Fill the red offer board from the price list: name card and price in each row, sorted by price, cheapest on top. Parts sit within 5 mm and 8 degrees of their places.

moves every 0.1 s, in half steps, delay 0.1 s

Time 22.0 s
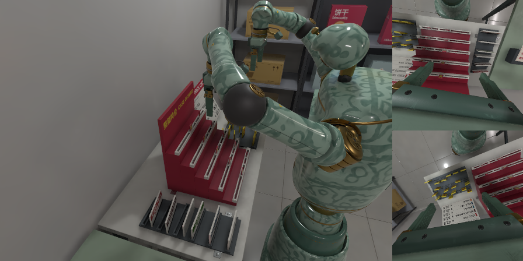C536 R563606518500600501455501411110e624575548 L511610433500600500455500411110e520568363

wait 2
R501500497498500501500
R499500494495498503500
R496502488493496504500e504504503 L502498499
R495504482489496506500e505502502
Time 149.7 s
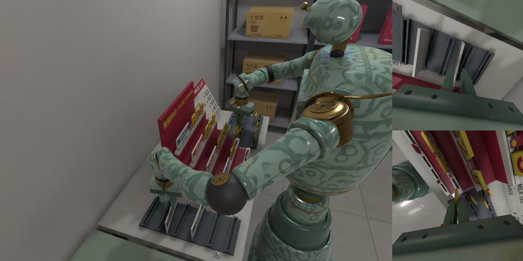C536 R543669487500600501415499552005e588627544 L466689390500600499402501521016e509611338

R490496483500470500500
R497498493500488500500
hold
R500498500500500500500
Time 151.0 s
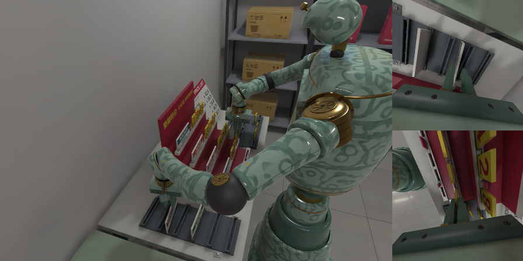C536 R541678483500600501406500534005e587635537 L466689390500600499402501521016e509611338

R500518500
R502514499
R502508499
R500504500
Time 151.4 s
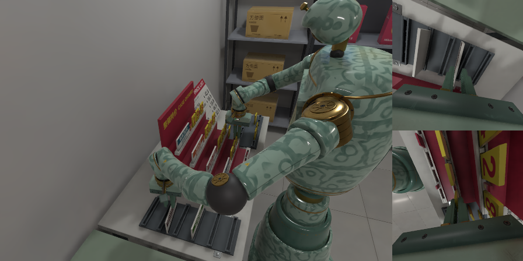C536 R541682483500600501406499534005e589638536 L466689390500600499402501521016e509611338

hold
hold
R502500499500498500511 L501512502
L503526501
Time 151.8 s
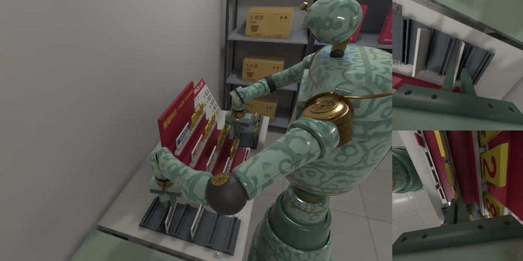C536 R541682483500600501406500534005e589638536 L466689390500600499402501521016e509611338

R500498500500500500500 L503534501
L500534500
R501492502 L500526500
R503482501 L502516499
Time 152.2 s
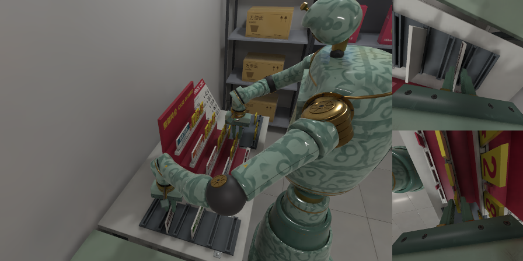C536 R541682483500600501406500533016e589638536 L466696390501600499402501521016e509614340

R503460501500502500500e487478510 L502508499
R503442503500508500500e481464517 L500502500500500500484
R509440511500524500500
R518452520500542500500
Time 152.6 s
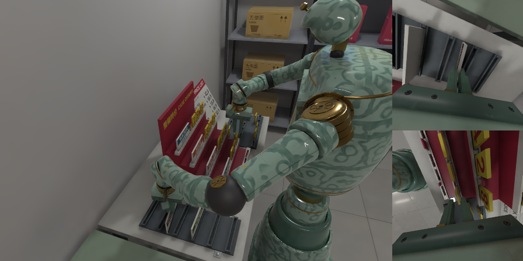C536 R541673484499600501408499538016e586633538 L466698390501600499402501521005e509615341

R528478531500562500500
R533500538500576500500
R534512541499584498500 L502492499
R534518541499586498500e551494530 L502482499
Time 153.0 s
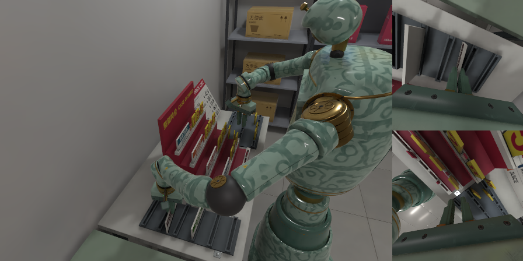C536 R547669491499600501436499577016e590625546 L466698390501600499402501521005e509615341

R534520541500584500500e556498525 L503460501
R534522541502584499500e555496523 L506434504
R534522541502586499500e556494523 L521412508500502500500
R534522541500586500500 L540400515
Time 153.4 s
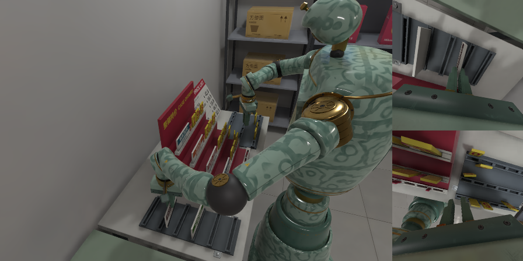C536 R554674500500600501495499600016e602624552 L467687391500600499402500521005e510611338

R534522541500586500500 L557398524500504500500
R535522543500584500500 L569400530
R535522543500584500500 L574402532499504498500
R534522541500584500500 L578406535499506498500
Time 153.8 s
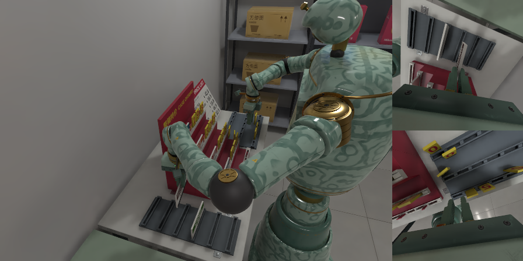C536 R562679509500600500556500583016e615622556 L479665397499600499403499523005e511602333

R534522541502586499500 L582416535
R534522541502586499500 L587434537499504498500
R534522541500584500500 L592472542499506498500
R534522541500584500500 L598510545499506498500
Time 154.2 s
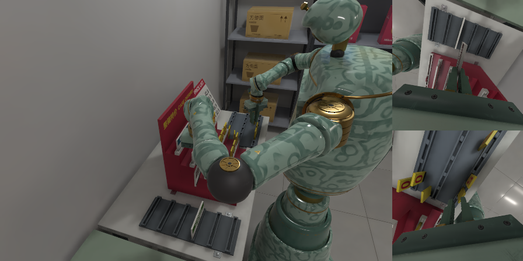C536 R569684518500600501595500533016e626618559 L497649405499600499404499527005e510594333

R531520539500580500500 L600542545501506497500
R527518536500570500500 L597564544501506497500
R520512524500550500500 L592578542501504497500
R513506514500530500500 L584582539501504497500
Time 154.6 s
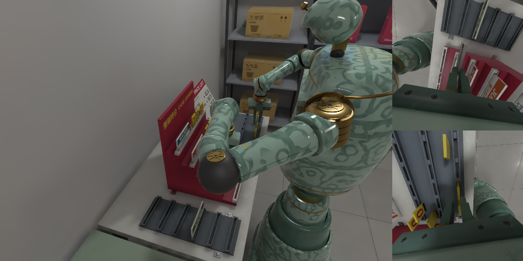C536 R576688526500600501597500478016e636614559 L517660414499600498405500531005e505598343

R505502506 L575584534502504499500
L564580530502504499500
R502500499500500500500 L545558521
L525534511
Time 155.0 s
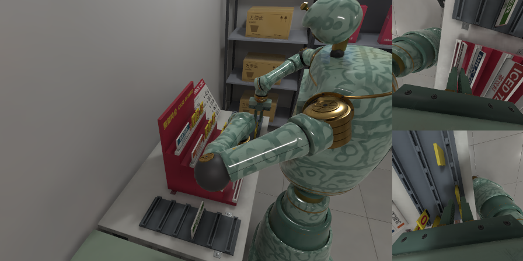C536 R577689527500600501595501469016e638612559 L532678421500600498406500534005e503611356

L511514504
L503504501
hold
hold
L499508498
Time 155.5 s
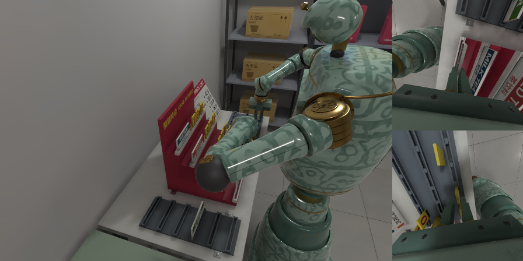C536 R577689527500600500595501469016e638612559 L534681422500600499406500534005e503615359

L501520497500502500500
L501536497
L499544498
L500538500
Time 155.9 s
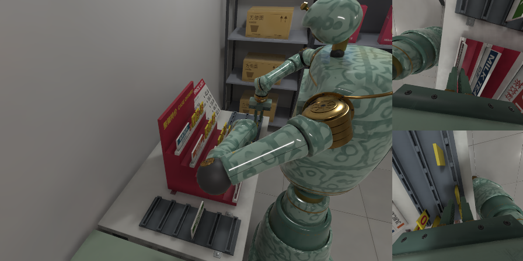C536 R577689527500600500595501469016e638612559 L534685422500600498406500535005e504618358

L500528500
L500522500
L500518500
L500514500
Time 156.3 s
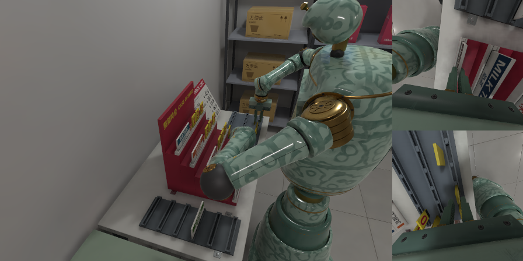C536 R577689527500600500595501469016e638612559 L534692422500600499406500535005e506622358

L502508499
hold
L500500500
hold
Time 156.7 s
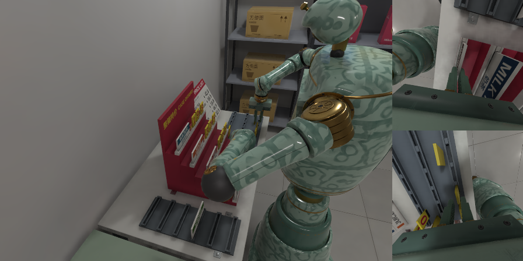C536 R577689527500600500595501469016e638612559 L534694422500600499406500535005e507624358

hold
R500514500500504500500 L500498500500500500511
R500528500500506500500
R500534500
R500532500502502499500
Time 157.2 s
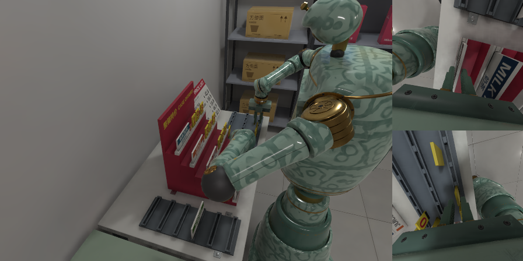C536 R577692527500600500594500467016e638614559 L534694422500600499406500535016e507624358

R500526500 L502492499
R500516500 L502480499
R500508500 L498454496
R501502497498500501484 L495430489
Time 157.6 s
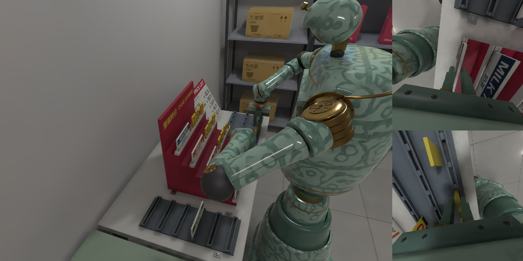C536 R577697527500600501594500466016e637617558 L534692422500600499406500535016e506623358

L486420469
L473422446
L460432422
R500498500 L452442405500500500540
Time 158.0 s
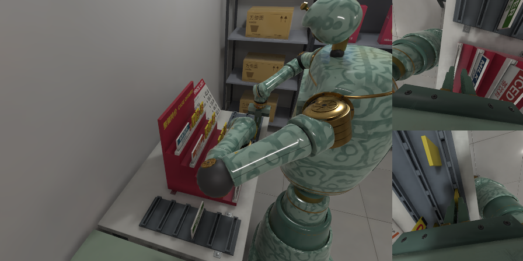C536 R577698527500600500594500466005e637617558 L531676416500600499406500535016e504611350

R500494500 L450446400500500500540
R500484500 L449448398498500501540
R499462498500498500500 L447448399498500501540
R498438496500494500500 L447448399497500499540
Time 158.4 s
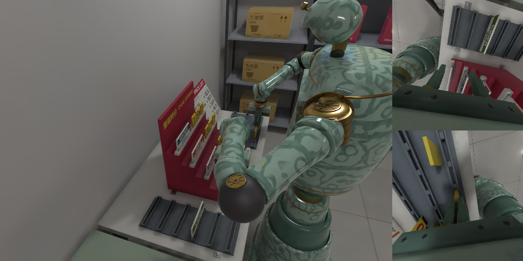C536 R577696527500600500594500466005e637616558 L520664395500600500406500535056e517599324

R497416488502486499500 L450450404497500499540
R491410476500472500500 L456456414498500501524
R484430459500452500500 L470470439
R477460445499432498500 L482482464
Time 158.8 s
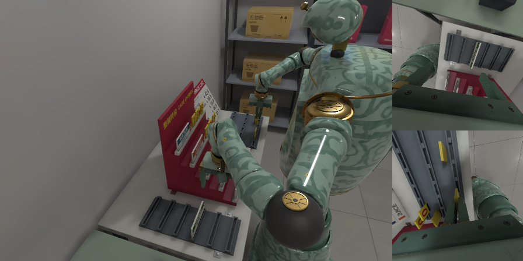C536 R576680525499600501597501477005e637611560 L510653376500600500406500535110e535592308

R472484434499420498500 L491492484
R469500428500414500500
R470504426500410500500
R470504424500410500500
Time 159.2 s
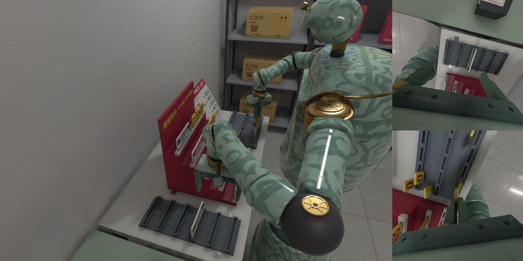C536 R570675511500600501594500533005e624617559 L508651371500600500406501535110e539592306

R470506424498412501500
R470506426498412501500
R469506426501412502500
R469506426501412502500
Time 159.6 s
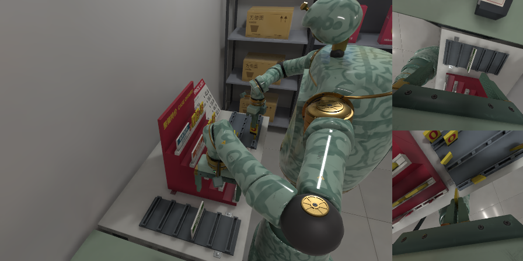C536 R563676495500600501553500585005e606626552 L508651371500600499406501535110e539592306

R470506426498412501500e434536447
R470506426498410501500e438534442
R470506426498410501500e439530440
R469504426500412500500e444526435
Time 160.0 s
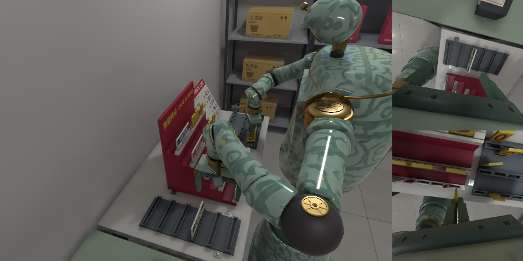C536 R556678479500600501488499599005e591633541 L508651371500600499406501535110e539592306

R470504426500412500500
R470506426498412501500
R473506431498416501500
R474506439498424501500e474524437
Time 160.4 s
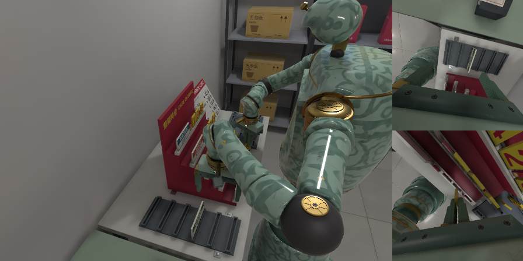C536 R549679463500600501429499571005e579638526 L508651371500600499406501534110e539592306

R482504456498446501500e485520452
R490502474499468503500e491512471
R497500488499484503500e497504488
Re500502496
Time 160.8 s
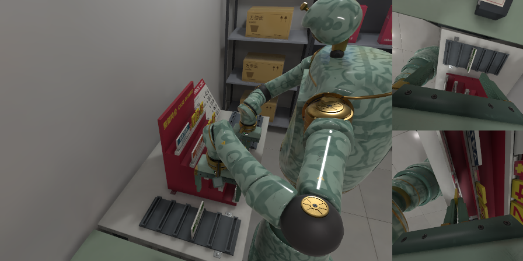C536 R545680453499600500407499536005e575642516 L508651371500600499406501534110e539592306

hold
hold
R500508500
R500520500
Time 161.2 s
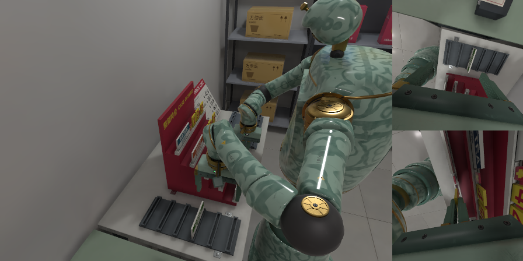C536 R545680452499600500406499533005e575642516 L508651371500600499406500534110e539592306

R503536501502500499500
R503544501
R502540499
R500530500e524524489
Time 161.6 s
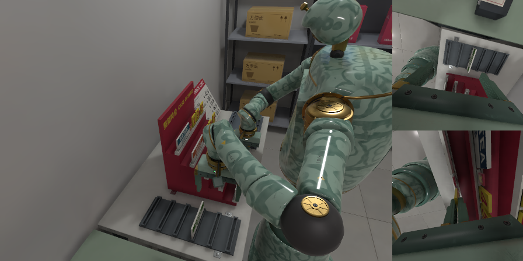C536 R545688452500600501406499533005e579647514 L508651371500600499406501534110e539592306

R500522500
R502518499
R500514500
R500508500
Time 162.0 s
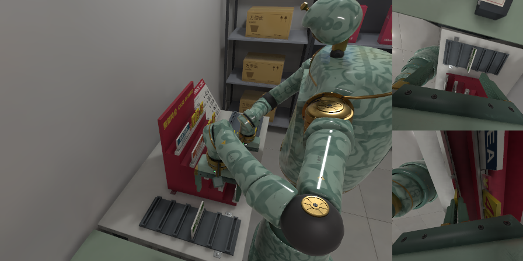C536 R545693452499600501406499533005e583651512 L508651371500600499406500534110e539592306

hold
hold
R500500500500502500511
hold
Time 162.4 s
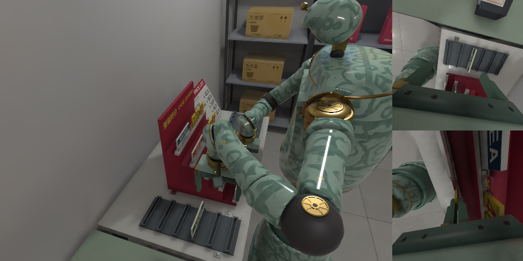C536 R545694452499600501406499533005e583651512 L508651371500600499406501534110e539592306

hold
hold
R502498499
R502492499
R501480502
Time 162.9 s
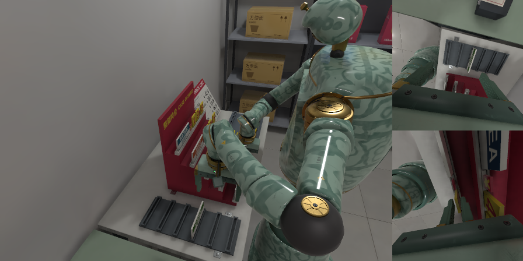C536 R545694452499600501406499534016e583651512 L508651371500600499406501534110e539592306

R500458504500502500500
R500438509500510500500
R500434520500530500500
R500440533499550498500e477450541
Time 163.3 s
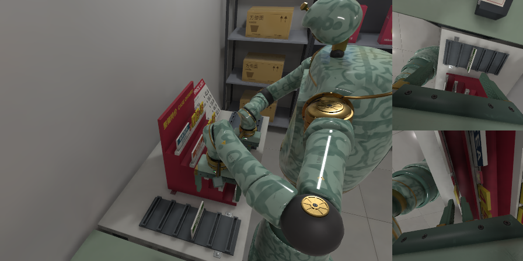C536 R545684453499600501408498540016e578646515 L508651371500600499406501534110e539592306

R500454548499570498500e492454550
R498466558500582500500e502456556
R497472561500586500500e509458558
R497474561499588498500e514458555
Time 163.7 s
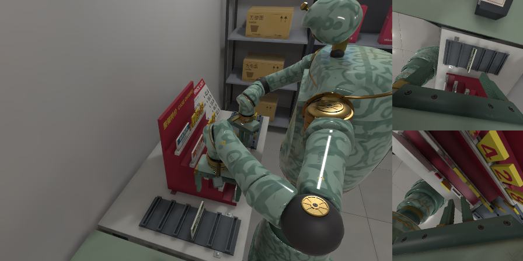C536 R545675464499600501441499581016e576636526 L508651371500600499406501534110e539592306

R499480560500588500500e519464551
R499490560502588499500e525470546
R499498560502588499500e531476543
R497504561500588500500e536480541
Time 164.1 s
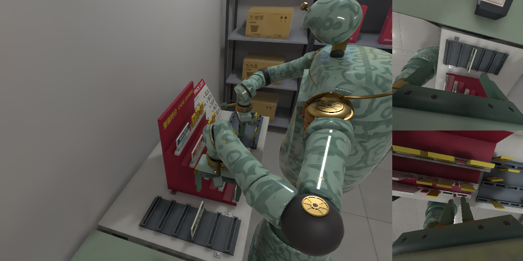C536 R544671477499600501504499600016e580628537 L508651371500600500406500534110e539592306

R497506561500588500500e537484538
R497508561500588500500e537486534
R499514560500588500500e538492531
R499522560500588500500e540496526
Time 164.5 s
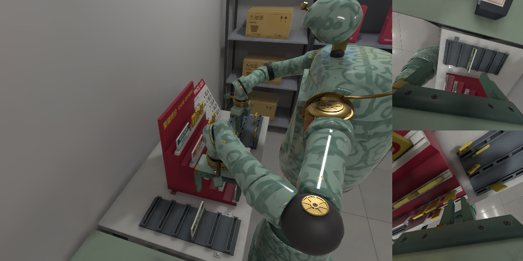C536 R544673490499600500564500576016e588624545 L508651371500600499406501534110e539592306

R497536561500588500500e541504518
R497546561500586500500
R499552555500580500500
R498548549502570499500
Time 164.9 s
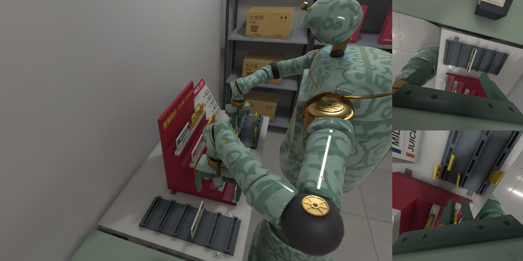C536 R543682503500600500598500521016e597625550 L508651371500600499406500534110e539592306

R499536536502550499500
R500522520500528500500
R502508508501512502500
hold
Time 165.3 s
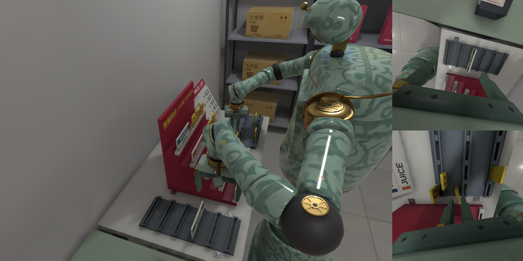C536 R543689510500600501599500489016e602627550 L508651371500600499406501534110e539592306

hold
R499500498
R499502498
R500514500
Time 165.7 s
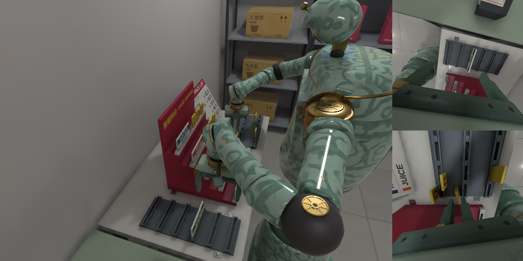C536 R543689510500600501599501489016e602627550 L508651371500600499406501534110e539592306

R500526500500502500500
R500534500
R502534499500502500500
R502526499
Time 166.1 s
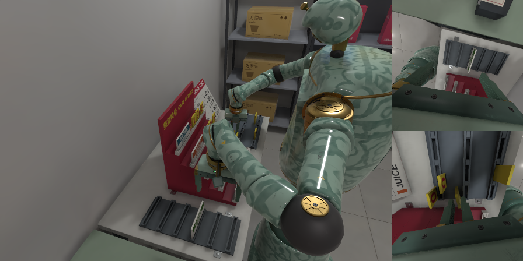C536 R543695510500600501599500488016e602629549 L508651371500600499406501535110e539592306

R502516499
R500508500
R500502500500500500484
hold
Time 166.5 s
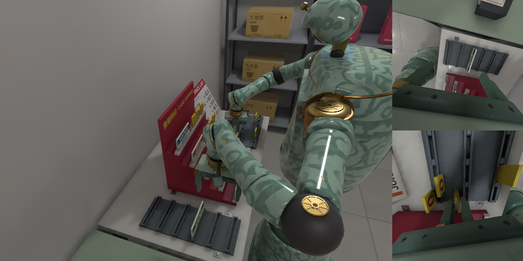C536 R543698510500600501599500487014e603631548 L508651371500600499406500534110e539592306

hold
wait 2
R500494500
R500484500
R500462500500498500500
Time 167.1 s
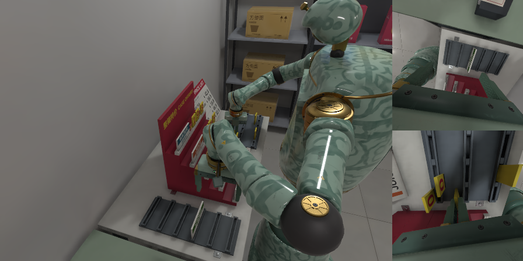C536 R543698510500600501599500487005e603631548 L508651371500600499406501534110e539592306

R503440497500492500500
R504420485500474500500
R504412474500454500500
R505420463499434498500
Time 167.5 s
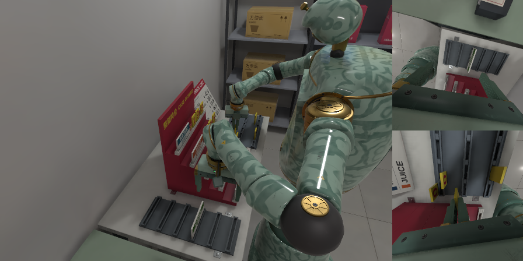C536 R543686509499600501600501496005e601626551 L508651371500600499406501534110e539592306

R507432453499418498500
R508440450500410500500e465486490
R508444450500410500500e464488488
R508448450499410498500e460486485
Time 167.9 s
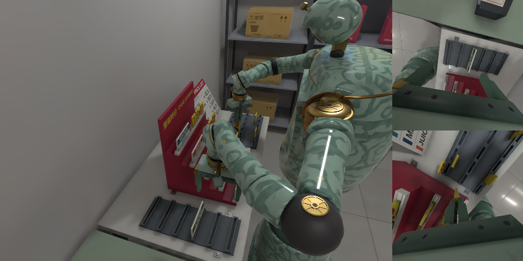C536 R544670500499600501586500551005e595620551 L508651371500600499406501534110e539592306

R508454450499410498500e459488482
R508470450500412500500e463502477
R508484450500412500500
R508500450500412500500
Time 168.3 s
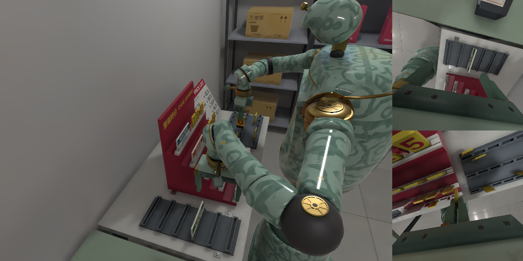C536 R546661489499600501536499593005e586618547 L508651371500600499406501535110e539592306

R506512451500412500500
R509528452500412500500
R509542452498410501500e496568453
R508552450498410501500e506580447
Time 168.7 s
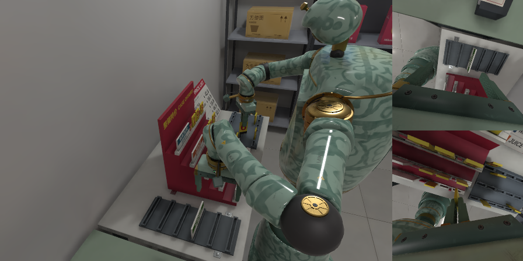C536 R547663478500600501470499595005e581624540 L508651371500600499406501535110e539592306

R506558451500412500500e507568448
R505556454500418500500e508554455
R506550460500426500500
R505534473499448503500
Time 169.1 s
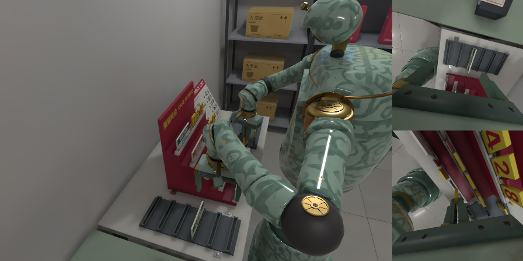C536 R548675468500600501418499558005e582639529 L508651371500600499406500534110e539592306

R504518485499470503500
R503508492
R501502497500496500500
hold
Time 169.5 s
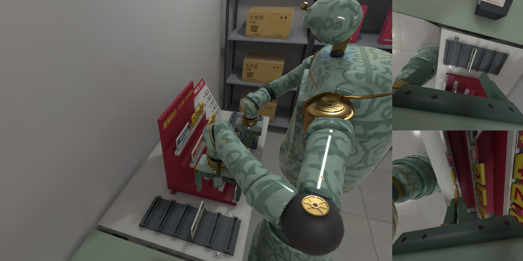C536 R549680464499600501406499534005e584645524 L508651371500600499406500534110e539592306

hold
R501508502
R501520502
R502536499
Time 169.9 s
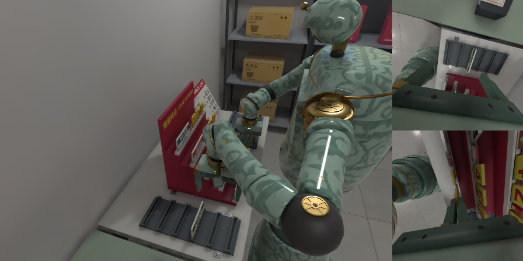C536 R549681464499600501406499533005e584645524 L508651371500600499406501534110e539592306

R502544499
R500538500
R500528500
R500522500e517518488
